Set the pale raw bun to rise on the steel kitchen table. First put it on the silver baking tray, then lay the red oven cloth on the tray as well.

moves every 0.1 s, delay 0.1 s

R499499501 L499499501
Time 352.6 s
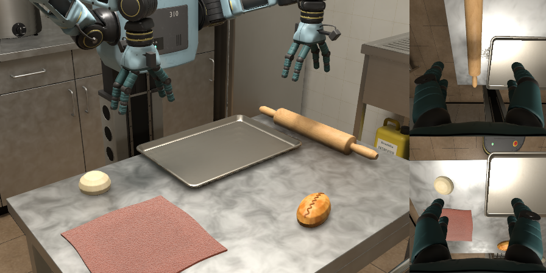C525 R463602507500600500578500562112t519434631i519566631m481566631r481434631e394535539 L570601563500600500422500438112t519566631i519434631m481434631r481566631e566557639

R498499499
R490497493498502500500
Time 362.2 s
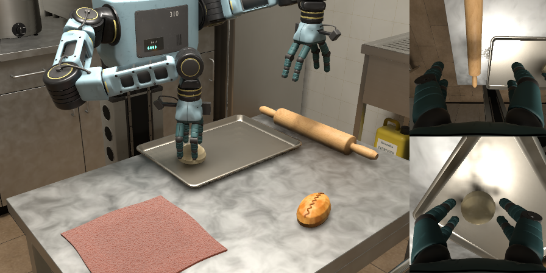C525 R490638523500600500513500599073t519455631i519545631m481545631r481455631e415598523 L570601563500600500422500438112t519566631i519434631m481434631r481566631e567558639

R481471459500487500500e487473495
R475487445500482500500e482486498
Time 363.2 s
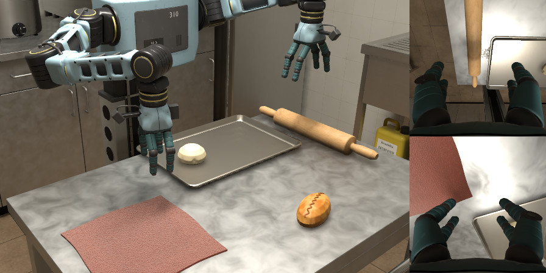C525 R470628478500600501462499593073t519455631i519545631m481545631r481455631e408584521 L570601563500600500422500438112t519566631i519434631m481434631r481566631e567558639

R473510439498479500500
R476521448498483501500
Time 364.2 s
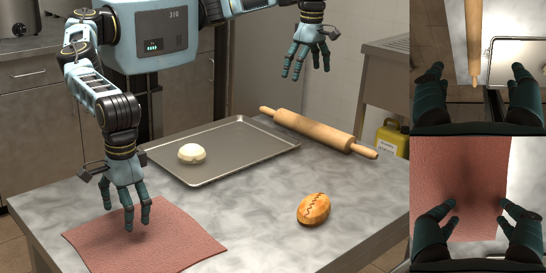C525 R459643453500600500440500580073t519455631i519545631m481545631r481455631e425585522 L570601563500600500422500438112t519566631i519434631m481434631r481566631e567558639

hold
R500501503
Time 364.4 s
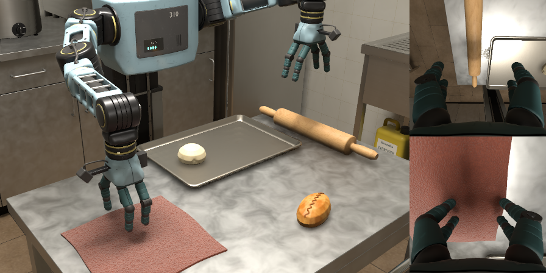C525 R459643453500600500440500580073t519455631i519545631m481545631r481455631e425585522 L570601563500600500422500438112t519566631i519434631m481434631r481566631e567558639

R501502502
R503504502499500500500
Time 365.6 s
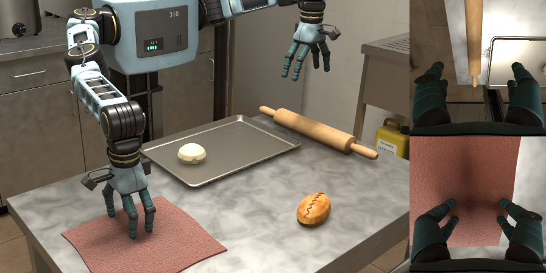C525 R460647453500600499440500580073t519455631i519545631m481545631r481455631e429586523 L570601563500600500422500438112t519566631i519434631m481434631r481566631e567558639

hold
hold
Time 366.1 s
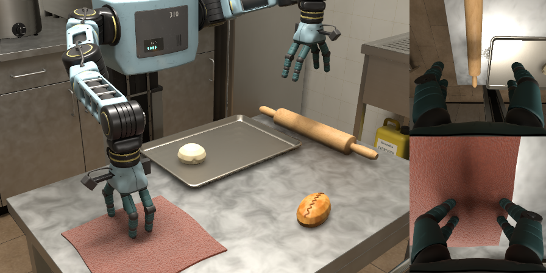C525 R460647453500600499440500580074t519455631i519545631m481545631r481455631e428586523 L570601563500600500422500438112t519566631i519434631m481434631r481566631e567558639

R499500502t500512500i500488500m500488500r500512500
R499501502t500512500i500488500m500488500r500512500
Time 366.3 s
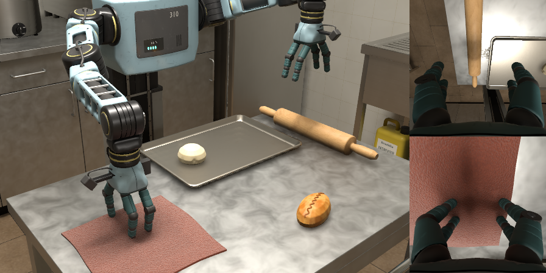C525 R460647453500600499440500580065t519460631i519541631m481542631r481459631e428586523 L570601563500600500422500438112t519566631i519434631m481434631r481566631e567558639

Rt500512500i500488500m500488500r500512500
Rt500512500i500488500m500488500r500512500
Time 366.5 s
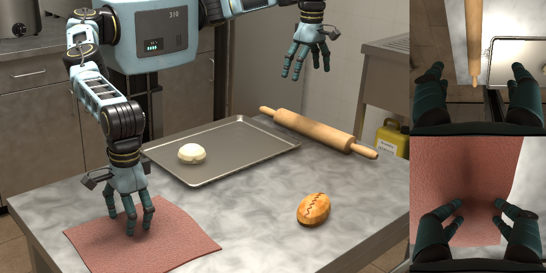C525 R460647453500600499440500580048t519469631i519533631m481534631r481467631e428586523 L570601563500600500422500438112t519566631i519434631m481434631r481566631e567558639

Rt500512500i500488500m500488500r500512500
Rt500512500i500488500m500488500r500512500
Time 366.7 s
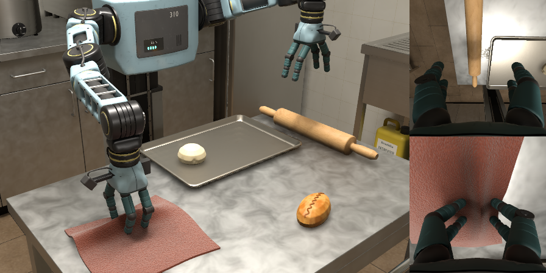C525 R460647453500600499440500580037t519475631i519528631m481529631r481472631e428586523 L570601563500600500422500438112t519566631i519434631m481434631r481566631e566558639

Rt500512500i500488500m500488500r500513500
Rt500505500i500488500m500488500r500512500
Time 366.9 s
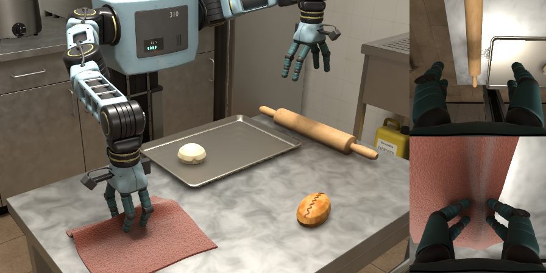C525 R460647453500600499440500580020t519484631i519520631m481520631r481481631e428586523 L570601563500600500422500438112t519566631i519434631m481434631r481566631e566558638

Rt500506500i500495500m500495500r500506500
Ri500494500m500495500r500505500
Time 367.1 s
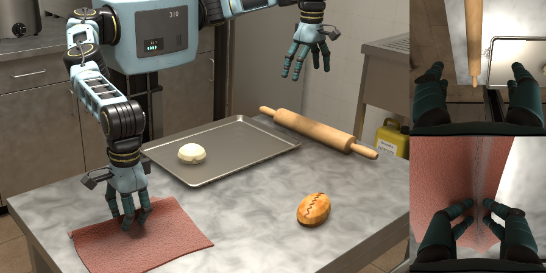C525 R460647453500600499440500580014t519485631i519516632m481516631r481486632e428586523 L570601563500600500422500438112t519566631i519434631m481434631r481566631e566558638

Rt500503499i500496499m500496499r500504499
Rt500504498i500492497m500492498r500508497
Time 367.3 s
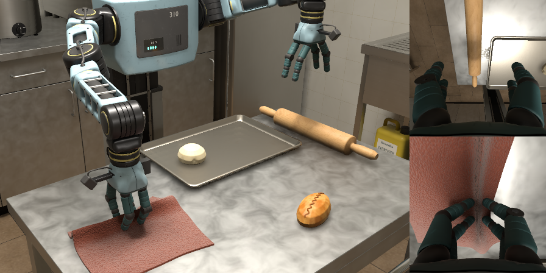C525 R460647453500600499440501580011t519488632i519515632m481516632r481487632e428586523 L570601563500600500422500438112t519566631i519434631m481434631r481566631e566558638

Rt500504498
hold
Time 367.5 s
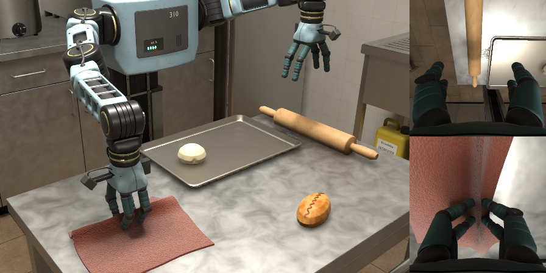C525 R460647453500600499440500580006t519489630i519512630m481513631r481490631e428586523 L570601563500600500422500438112t519566631i519434631m481434631r481566631e566558638

hold
R501488504499500499500
R503475505498500499500
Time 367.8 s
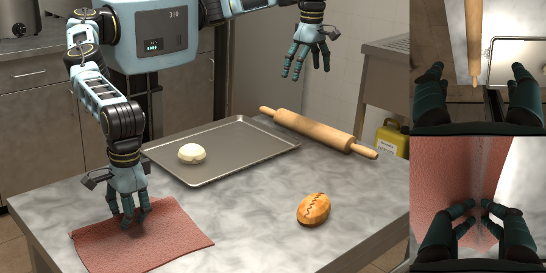C525 R460647453500600499440500580006t519490630i519512630m481513631r481490630e428586523 L570601563500600500422500438112t519566631i519434631m481434631r481566631e566558638

R506458508496500498500
R507446510496500498500i500496499r500504499
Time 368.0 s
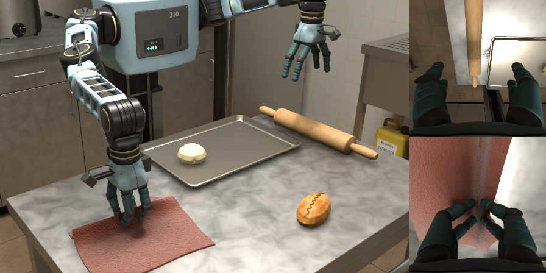C525 R461643453501600498440502580005t519490630i519511630m481511631r481490630e422585522 L570601562500600500422500438112t519566631i519434631m481434631r481566631e566558639

R508436512495500498500
R509431512495500498500
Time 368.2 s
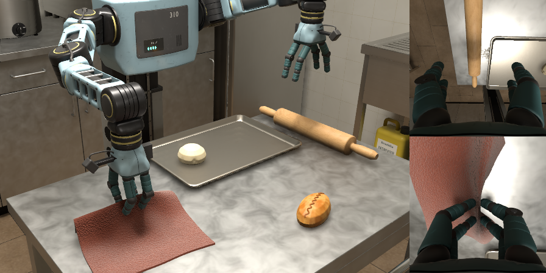C525 R462633454502600495440505580005t519490630i519511630m481511631r481490631e418582521 L569601562500600500422500438112t519566631i519434631m481434631r481566631e567558639

R510429512495499498500
R511429512495499497500
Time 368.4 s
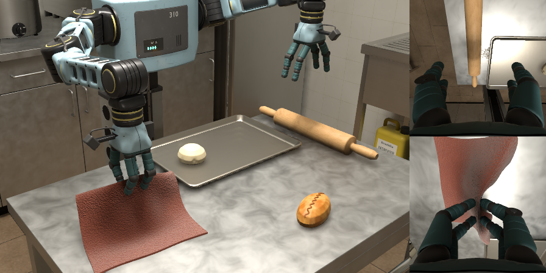C525 R463625455503600493440507580005t519490630i519511630m481511631r481490631e417580521 L569601563500600500422500438112t519566631i519434631m481434631r481566631e567558639

R515431515495500497500
R520435520496500497500
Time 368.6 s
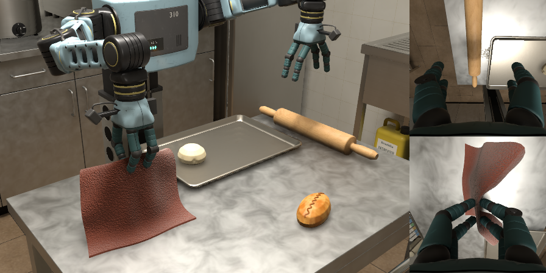C525 R466613457504599490440511579005t519489630i519511630m481511631r481490631e416576521 L570601563500600500422500438112t519566631i519434631m481434631r481566631e566558639

R531447528497500497500
R541461535498499497500
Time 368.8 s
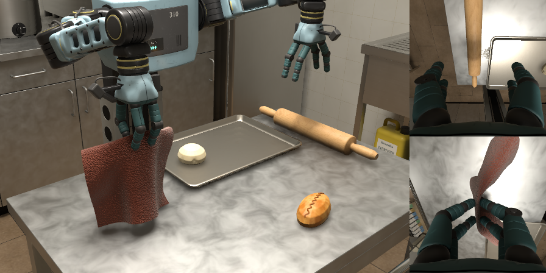C525 R469600460506599486440515579005t519489630i519511630m481511631r481490631e417570521 L569601563500600500422500438112t519566631i519434631m481434631r481566631e566558639

R549478541499499497500
R554490545500499496500
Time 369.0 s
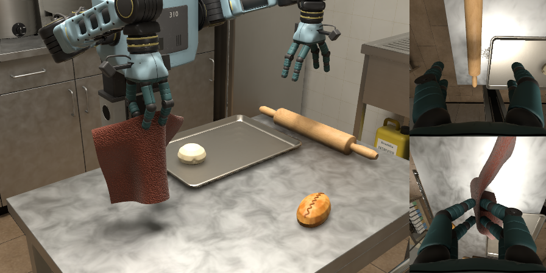C525 R477593466508599485440517578005t519489630i519511630m481511631r481490631e420568522 L570601563500600500422500438112t519566631i519434631m481434631r481566631e566558639

R555498546501499495500
R555502546501500495500
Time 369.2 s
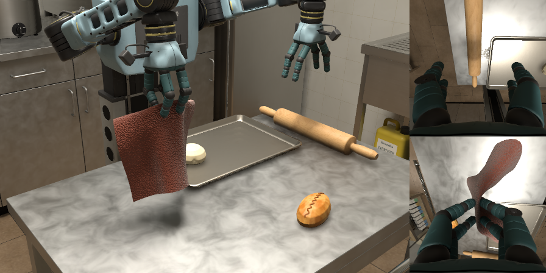C525 R484592471509598485440518578005t519489630i519511630m481511631r481490631e422568522 L570601563500600500422500438112t519566631i519434631m481434631r481566631e566558639

R555503546501500495500
R555502546500499495500
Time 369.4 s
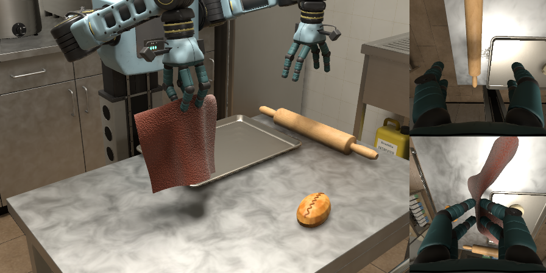C525 R495592481513598485441519578005t519489630i519511630m481511631r481490631e428569523 L570601563500600500422500438112t519566631i519434631m481434631r481566631e566558639

R555502546500499495500
R555502547500499495500
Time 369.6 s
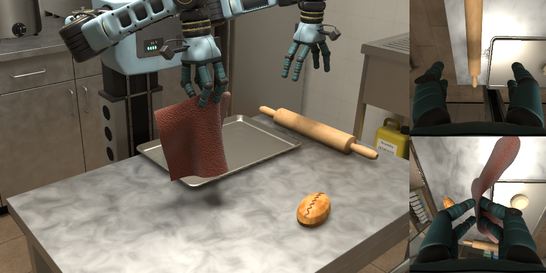C525 R502593486514598485441520578005t519489630i519511630m481511631r481490631e430569523 L570601563500600500422500438112t519566631i519434631m481434631r481566631e567558639

R555502546501499495500
R555502546501499495500
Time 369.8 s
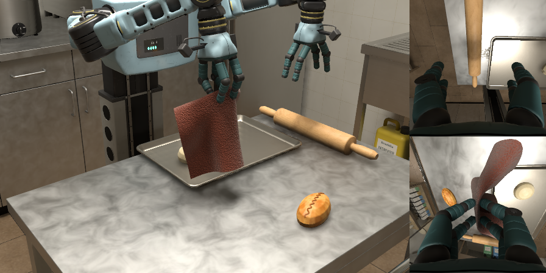C525 R512593494517597485441522578005t519489630i519511630m481511631r481490631e435569525 L570601563500600500422500438112t519566631i519434631m481434631r481566631e566558639

R555502546501499495500
R554502546500499495500
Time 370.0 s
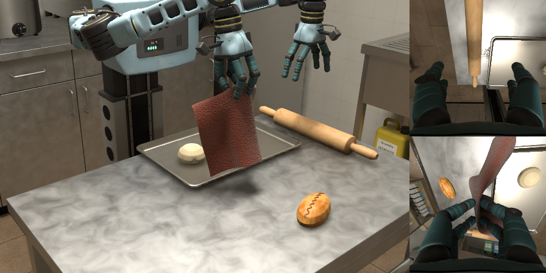C525 R524594503520597486441523577005t519489630i519511630m481511631r481490631e445569529 L570601563500600500422500438112t519566631i519434631m481434631r481566631e567558639

R553504546500499495500
R549509547
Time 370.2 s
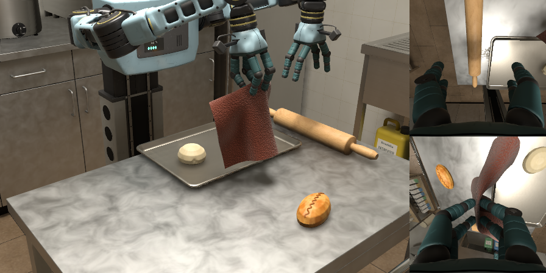C525 R533594510522597487441524577005t519489630i519511630m481511631r481490631e452568533 L570601563500600500422500438112t519566631i519434631m481434631r481566631e567558639

R536523545503500502500
R519538542506500509500
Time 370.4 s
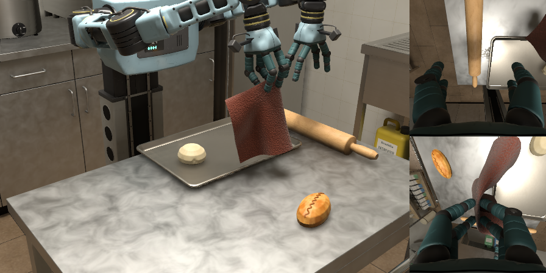C525 R541596518524596487441525577005t519489630i519511630m481511631r481490631e458568538 L570601563500600500422500438112t519566631i519434631m481434631r481566631e567558639

R498549539508500514500
R482552538509500516500
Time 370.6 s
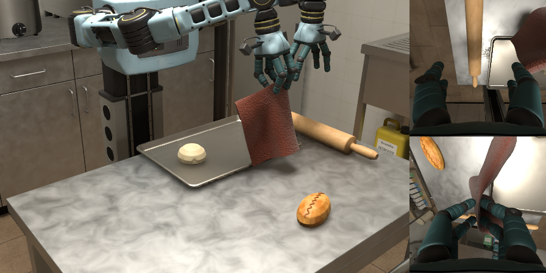C525 R545603525518598490440519578005t519489630i519511630m481511631r481490631e462571541 L570601563500600500422500438112t519566631i519434631m481434631r481566631e567558639

R470547541507500513500
R464541545505500510500
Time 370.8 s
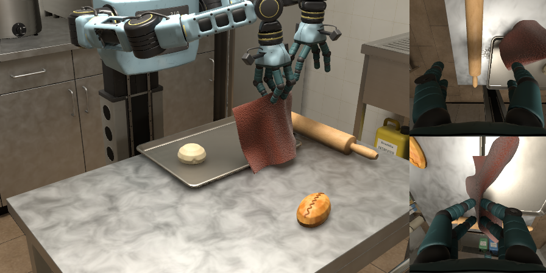C525 R543609530511599494439512578005t519489630i519511630m481511631r481490631e462573541 L570601563500600500422500438112t519566631i519434631m481434631r481566631e566558639

R460534549504500507500
R458529551503500505500e477521482
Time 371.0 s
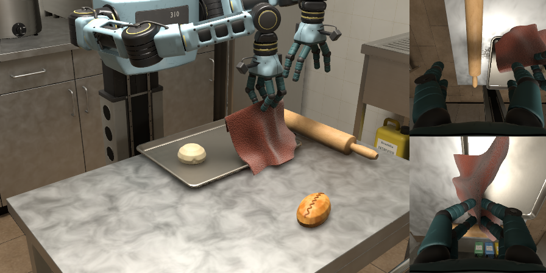C525 R538617537505600497439506579005t519490630i519511630m481512631r481490631e459578538 L570601563500600500422500438112t519566631i519434631m481434631r481566631e567558639

R457527553
R458527551
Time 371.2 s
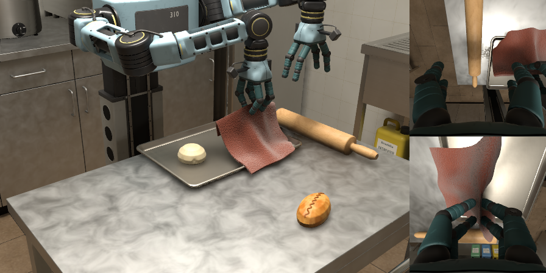C525 R531622546502600498439503579005t519490630i519511631m481512631r481490631e455582535 L570601563500600500422500438112t519566631i519434631m481434631r481566631e567558639

R466535540
R477542526
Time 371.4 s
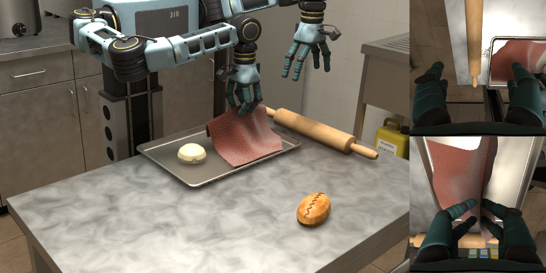C525 R524627554502600498439502579005t519490630i519511631m481512631r481490631e452585533 L570601563500600500422500438112t519566631i519434631m481434631r481566631e567558639

R489543511
R497536502501500501500
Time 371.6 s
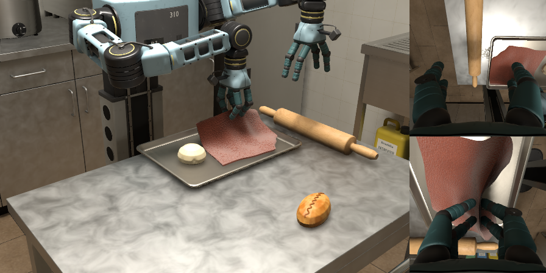C525 R520633560501600499439502579005t519490630i519511631m481512631r481490631e449589532 L570601563500600500422500438112t519566631i519434631m481434631r481566631e567558639

R500522498
hold
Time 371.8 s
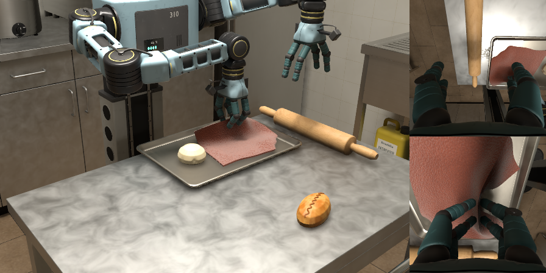C525 R519641560501600499439501579005t519490630i519511631m481512631r481490631e448593532 L570601563500600500422500438112t519566631i519434631m481434631r481566631e566558638

R499503500
hold
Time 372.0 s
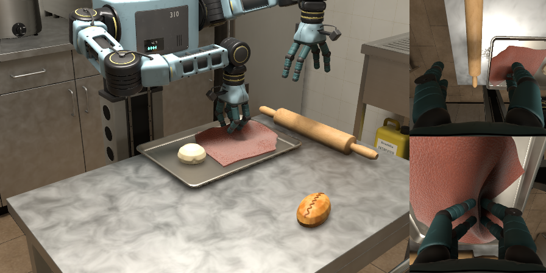C525 R519643560500600500439500579005t519490630i519511631m481512631r481490631e448593532 L570601563500600500422500438112t519566631i519434631m481434631r481566631e567558639

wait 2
R499499500t500497502i500501501m500501501r500499501
R499496500t500476506i500522505m500522505r500477505
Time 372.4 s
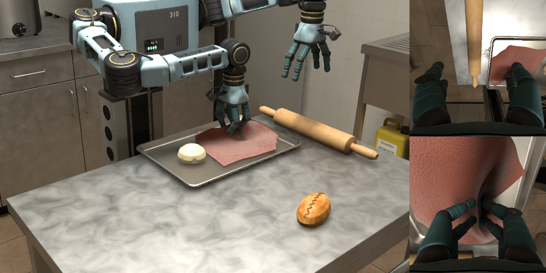C525 R519643560500600500439500579005t519490630i519511631m481512631r481490631e448593532 L570601563500600500422500438112t519566631i519434631m481434631r481566631e566558638

R499486501t500456504i500546503m500546503r500453503
R498474501t500453498i500550498m500550498r500448498
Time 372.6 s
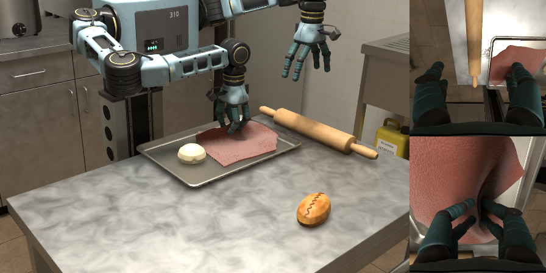C525 R519643560500600500439500579017t519483633i519516632m481516633r481486633e448593532 L570601563500600500422500438112t519566631i519434631m481434631r481566631e566558638

R497460501t500467495
R494450502i500518496e503472497
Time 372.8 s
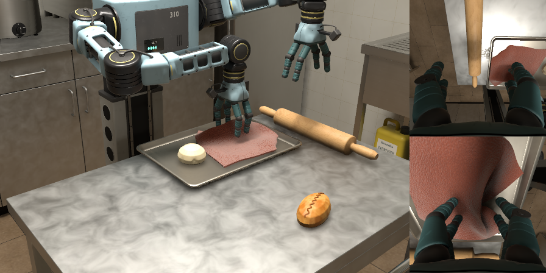C525 R520639560500600500439501579082t519450635i519548635m481548636r481453636e449592532 L570601563500600500422500438112t519566631i519434631m481434631r481566631e566558638

R488442503e496458493
R480440506e490450492 Le499500498
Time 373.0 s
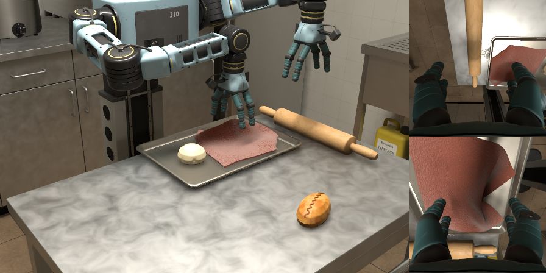C525 R519632560501600500439501579111t519435632i519563632m481563632r481437632e449588531 L570601563500600500422500438112t519566631i519434631m481434631r481566631e566558639

R470442508r500499500e483449491
R464447510e479456492
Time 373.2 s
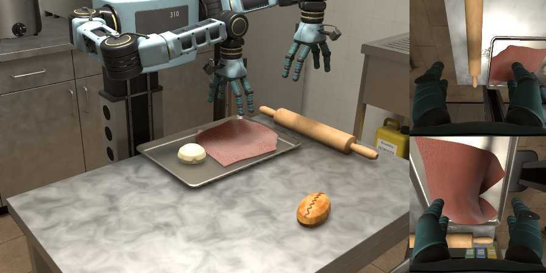C525 R516619561501600499439501579112t519434631i519566631m481565631r481434631e446576529 L570601563500600500422500438112t519566631i519434631m481434631r481566631e566558639

R462454510e475460493
R466463509e477468495
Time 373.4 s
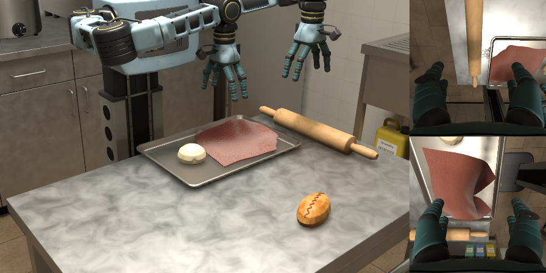C525 R511613562501600499439501579112t519434631i519566631m481566631r481434631e444572528 L570601563500600500422500438112t519566631i519434631m481434631r481566631e566557639

R477477506e485479498
R488489503
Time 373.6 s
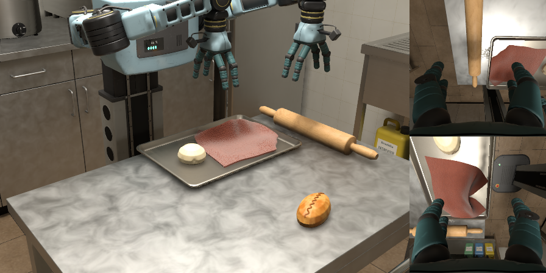C525 R504604564501600499439502579112t519434631i519566631m481566631r481434631e438564527 L570601563500600500422500438112t519566631i519434631m481434631r481566631e566557639

R495497501
hold
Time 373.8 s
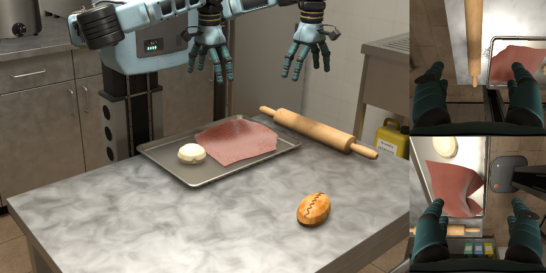C525 R503603565501600499439501579112t519434631i519566631m481566631r481434631e438564527 L570601563500600500422500438112t519566631i519434631m481434631r481566631e566558638

hold
hold
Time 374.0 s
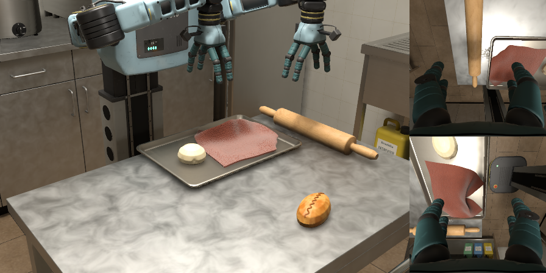C525 R503603565501600500439501579112t519434631i519566631m481566631r481434631e438563527 L570601563500600500422500438112t519566631i519434631m481434631r481566631e566558638

hold
hold
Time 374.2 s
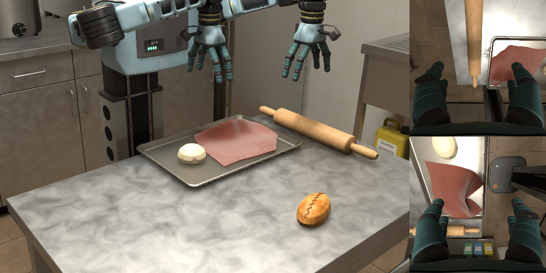C525 R502603565500600500439500579112t519434631i519566631m481566631r481434631e438563527 L570601563500600500422500438112t519566631i519434631m481434631r481566631e566558639

hold
hold
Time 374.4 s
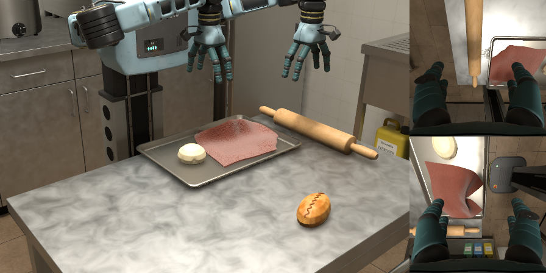C525 R502603565500600500439500579112t519434631i519566631m481566631r481434631e438563527 L570601563500600500422500438112t519566631i519434631m481434631r481566631e566558639

hold
hold
